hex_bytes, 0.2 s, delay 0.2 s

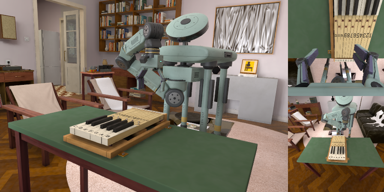R 37 133 913, 1 100 0, -84 0 54, 100. Base. Camera 1229, 1 18 98, 100 -4 0

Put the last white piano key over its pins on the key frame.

8098077EC800800800009800800800
